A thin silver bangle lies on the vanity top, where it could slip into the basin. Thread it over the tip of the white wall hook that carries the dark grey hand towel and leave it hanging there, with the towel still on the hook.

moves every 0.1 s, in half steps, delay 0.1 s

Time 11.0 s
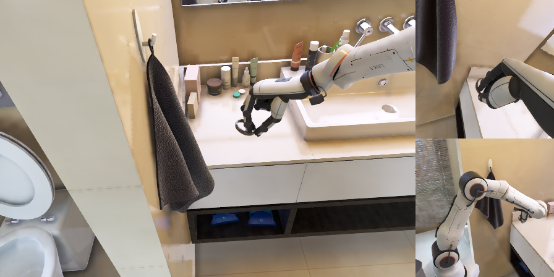C543 R528639408469595493421478557003t521554676i534577678m509579678r486561580l469559572e582535311

R479406452494502524500
R479406452493502523500
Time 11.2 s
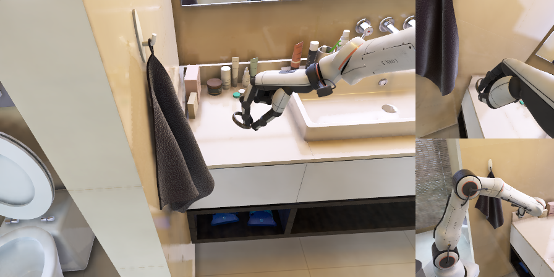C543 R525629402461592492424472558003t521554676i534577678m509579678r486561580l469559572e583532304

R479404452492502525500
R477408453493502526500
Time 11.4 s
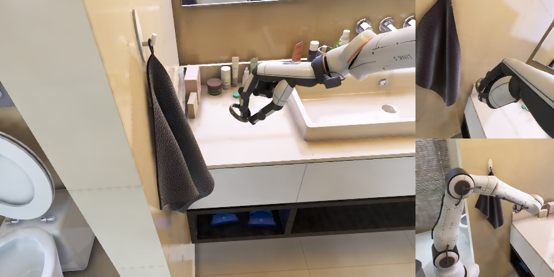C543 R522619397453588491427467560003t521554676i534577678m509579678r486561580l469559572e584529298

R477408450494502524500
R477406450494502524500
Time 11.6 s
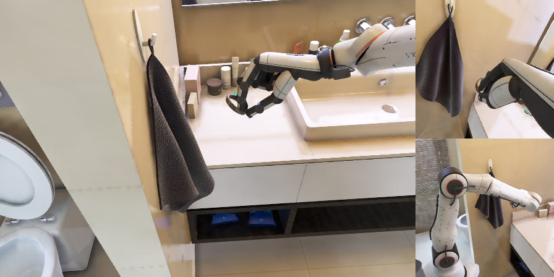C543 R519609392445583490431461561003t521554676i534577678m509579678r486561580l469559572e584527291

R476408452493502526500
R474408451495500527500
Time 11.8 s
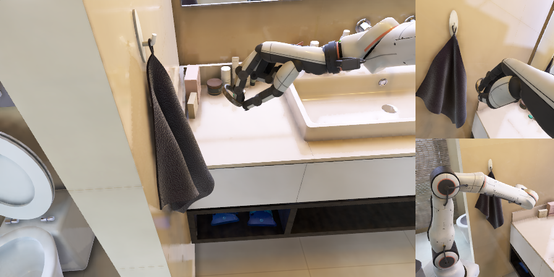C543 R516598387438577489435456563003t521554676i534577678m509579678r486561580l469559572e584526284

R473410449496500526500
R471410451494500524500
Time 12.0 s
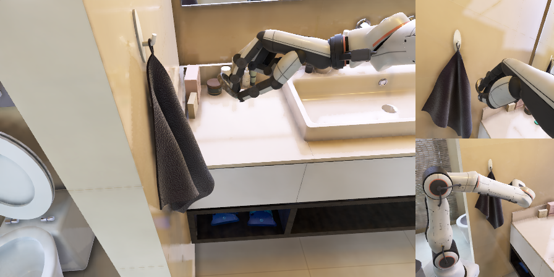C543 R513588382430571488440451564003t521554676i534577678m509579678r486561580l469559572e585525278

R470412452494500524500
R470416455497500524500i499496499
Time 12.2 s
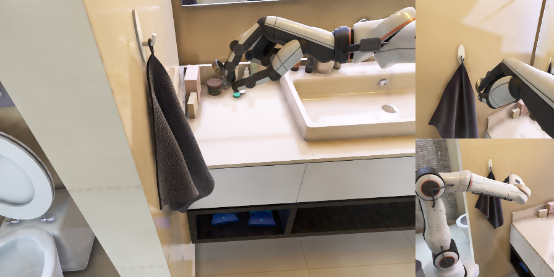C543 R510578376424564488445448565003t521554676i534577678m509579678r486561580l469559572e585524271

R472424459497500521500
R475434465496498520500
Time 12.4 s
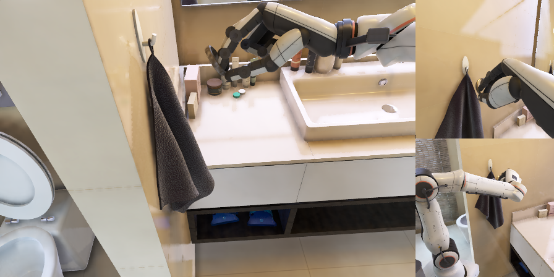C543 R506569372419557487450444566003t521554676i533577678m509579678r486561580l469559572e585524265

R477448472497498516500
R479458479498500511500
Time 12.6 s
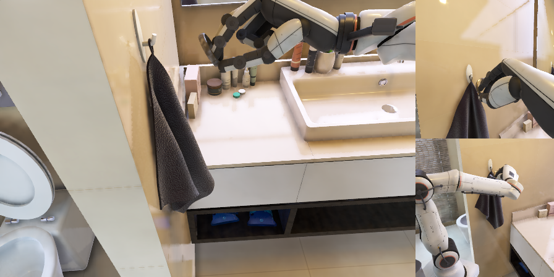C543 R503562368416552486453442566003t521554676i533577678m509579678r486561580l469559572e586525261

R482472487499500507500t500512496i500497499
R485482492t499510497m499493496
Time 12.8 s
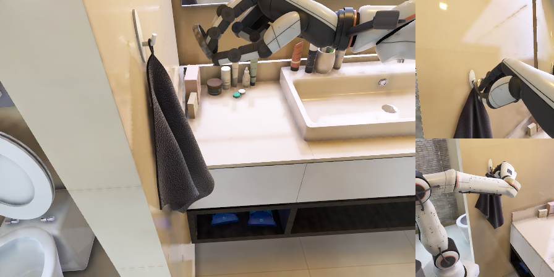C543 R501558366414549486455440567003t521554676i533577678m509578678r486561580l469559572e586525258

hold
R499496499499500501500i500498499
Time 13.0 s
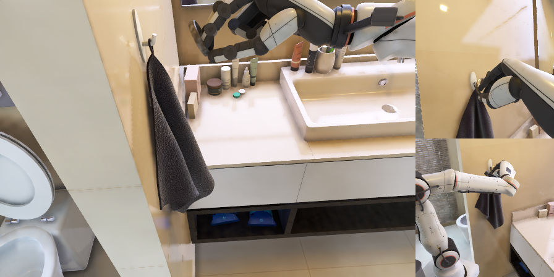C543 R500557365414548486455440567003t521553676i534577678m509578678r486561580l469559572e587525258

Rm499493497
R500500500
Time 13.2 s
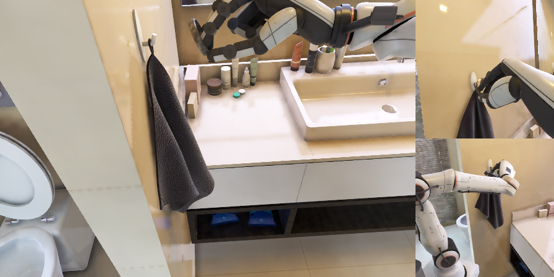C543 R500556365413548486456440567003t521553677i534577678m509578677r486561580l469559572e587525257

hold
hold
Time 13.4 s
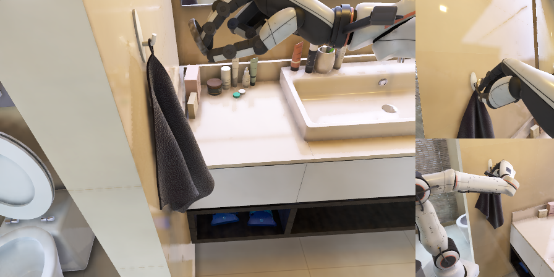C543 R499557366413548486456440567003t521553677i534577678m509579678r486561580l469559572e587525258

R501500501t500511496
Rt500512496m499492496
Ri500497499
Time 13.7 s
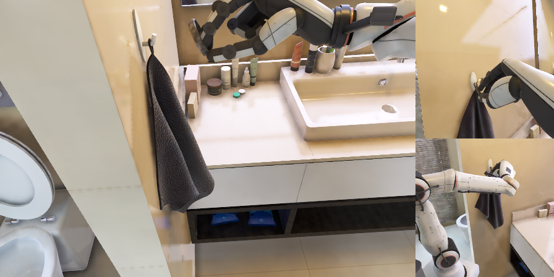C543 R500557366413548486456440567003t521553676i534578678m509579678r486561580l469559572e587525258

hold
hold
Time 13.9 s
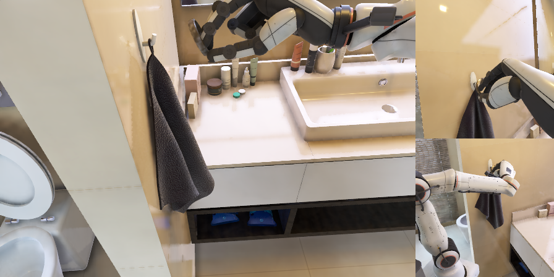C543 R500557366413548486456440567003t521554676i534578678m509579678r486561580l469559572e587525258

R487502499t500513496i499497499
R472504499m499491496
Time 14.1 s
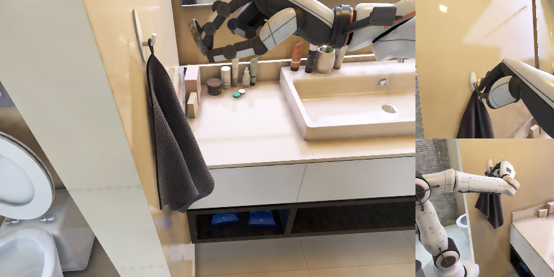C543 R500557366413548486456440567003t521554676i534577678m509579678r486561580l469559572e587525258

R457506500
R450504499t500514496i500496499
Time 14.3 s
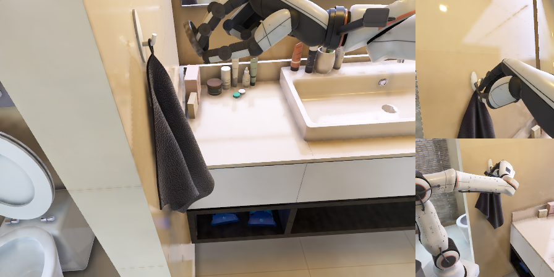C543 R497557366413548485456440567003t521554676i534578678m509579678r486561580l469559572e587525259

R453502499
R463502499t500515495m500491496
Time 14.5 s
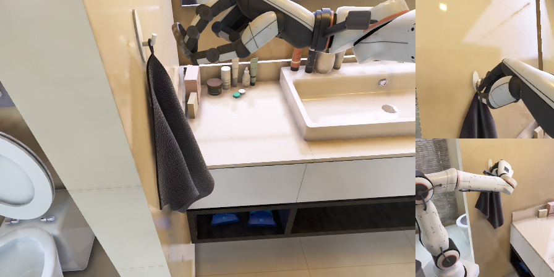C543 R491558366414548485455441567003t521554676i534577678m508578678r486561580l469559572e587525260

R473502500
R480500498
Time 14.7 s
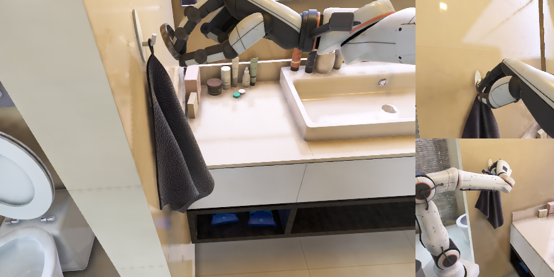C543 R487558366414548485455441567003t521554677i534577678m509578678r486561580l469559572e587525262

R483500498
R483504498
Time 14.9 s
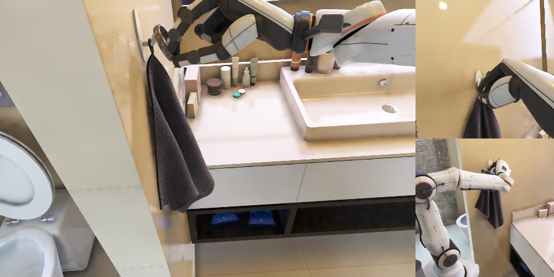C543 R484558366414548485455441567003t521554676i534577678m509579678r486561580l469559572e587525262

R487510499
R492514501
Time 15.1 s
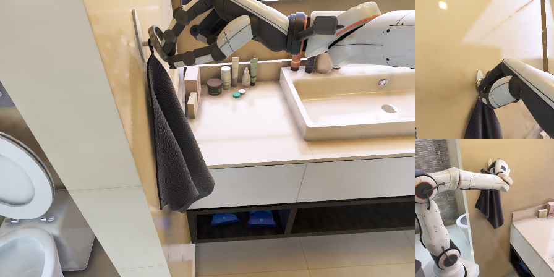C543 R482559365414548485455441567003t521554676i534577678m509579678r486561580l469559572e587524263

R496516499
R499514499
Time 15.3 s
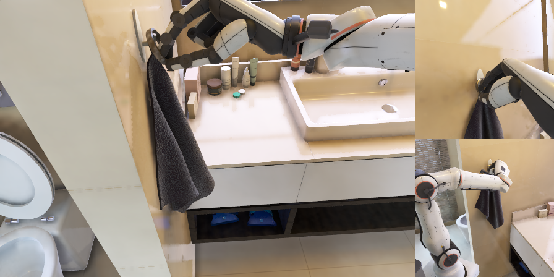C543 R481561366414548486456440567003t521554676i534577678m509579678r486561580l469559572e587524264

R501508499501500501500
hold
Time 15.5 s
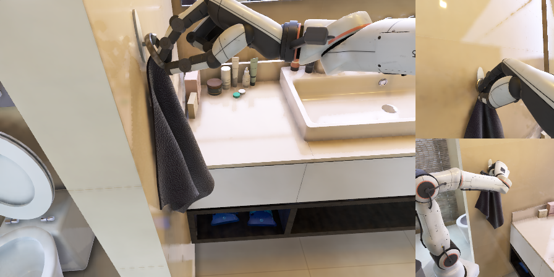C543 R481562365414548486456440567003t521554676i534577678m509579678r486561580l469559572e587524264

hold
hold
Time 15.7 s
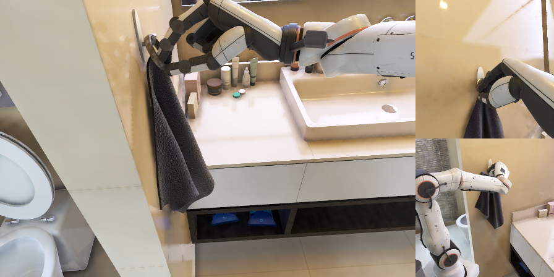C543 R481563365413548486456440567003t521554676i534577678m509579678r486561580l469559572e587524264

R504500498t500507498i500498499m499495498
R503502497t500499500i500499500m500499500
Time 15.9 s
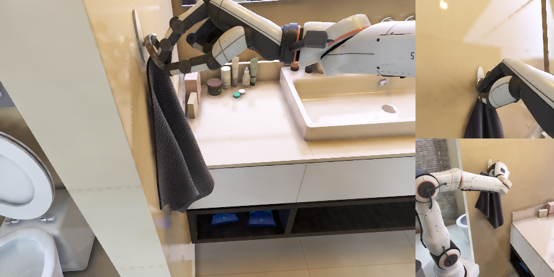C543 R481563365413548486456440567003t521554676i534577678m509579678r486561580l469559572e587524264

R504502496i500501500m500501500
R507502495t500498500i500502500m500501499
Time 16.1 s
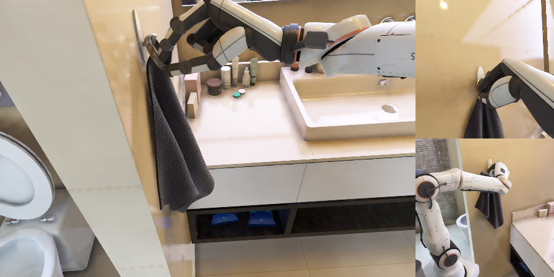C543 R481563365413548486456440567005t521553677i534578679m509580679r486561580l469559572e587524264

R515498498t500498500i500502500m500501499
R524494500t500497500i500502500m500501499
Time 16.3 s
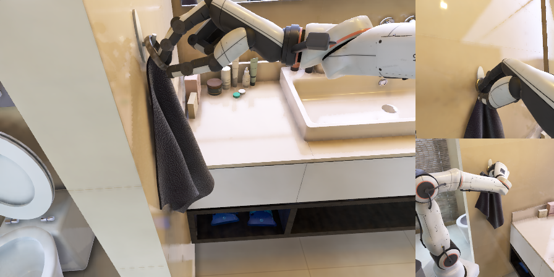C543 R482563365413548486456440567008t521552676i535581679m509583679r486561580l469559572e587524264

R535488499t500492500i500510500m500506499r500497504l501498504
R548484500t500487500i499514499m499512499r500498504l500498504
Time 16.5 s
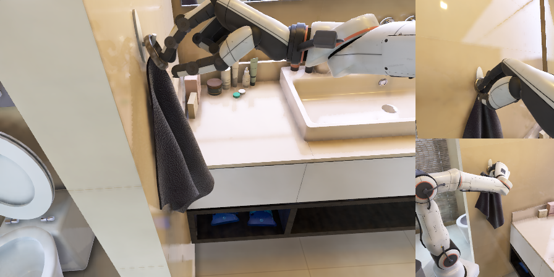C543 R484562365413548486456440567011t521550676i534582679m510584678r486561580l469559572e587524263

R560482502t500484500i499516499m499515500r500497509l501498508
R567484503t500483500i499515499m500516500r500499506l501499506
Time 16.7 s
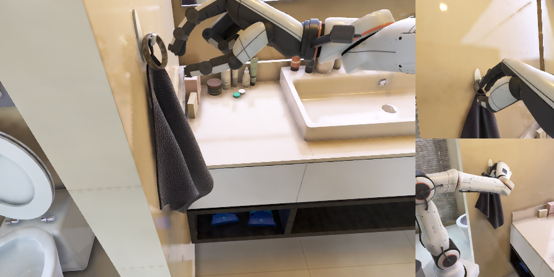C543 R490560365413548486456440567030t521541677i534593678m509593678r486559584l469557576e587525261

R570484503t500483500i500516500m500516500l500500504
R567484503t500487500i500512500m500512500r500500503l500500502
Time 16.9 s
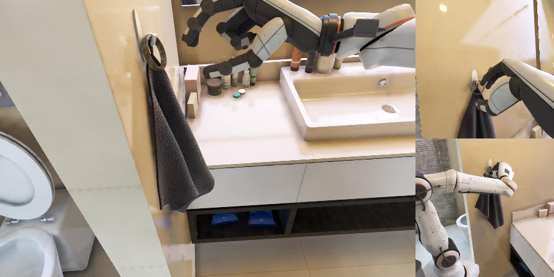C543 R497559366413548486457440567051t521531677i533602678m509603678r486558589l470556581e587525259

R558488504t500493500r500500503l500500502
R546490503499498499500r500500503l501500502
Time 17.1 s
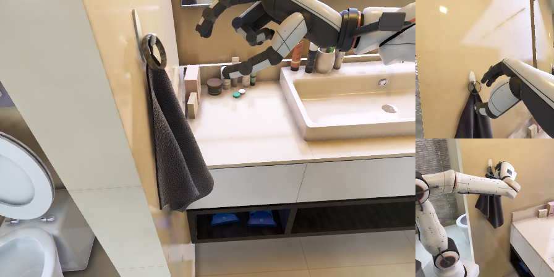C543 R504557366413547487457439567068t521522677i534611678m509611678r486558590l469556582e586525257

R533494502r500500502l501500502
R523496501r500499502l501499501
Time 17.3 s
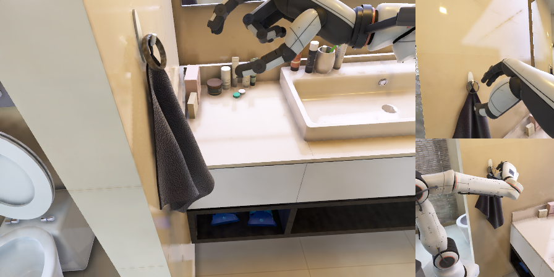C543 R509557366413548486456440567070t521521677i533612678m509612678r486558592l469556583e586525257

Rl500499501
R503498500
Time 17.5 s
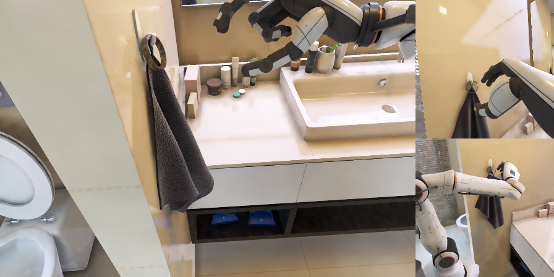C543 R511556366413548486456440567070t521521677i533612678m509612678r486557593l470556584e585525257

hold
hold
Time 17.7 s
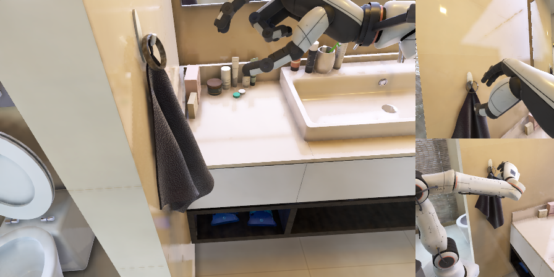C543 R511556366413548486456440567070t521521677i533612678m509612678r486557594l469555584e585525257

Rl501500500
hold
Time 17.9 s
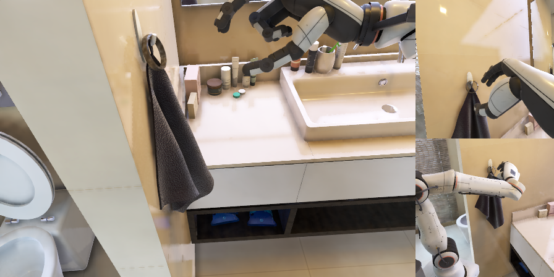C543 R511556366413548486456440567070t521521677i533612678m509612678r486557594l469555584e585525257

hold
hold
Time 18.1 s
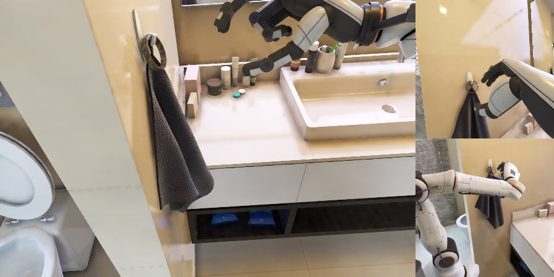C543 R511556366413548486456440567070t521521677i533612678m509612678r486557594l470555585e585525257

hold
hold
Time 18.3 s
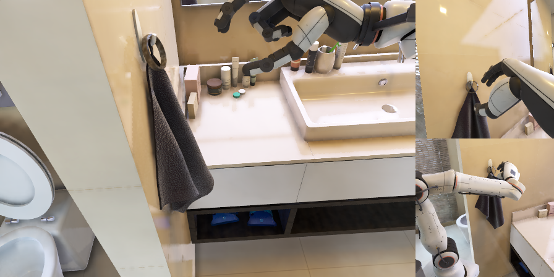C543 R511556366413548486456440567070t521521677i533612678m509612678r486557594l470555585e585525257

done
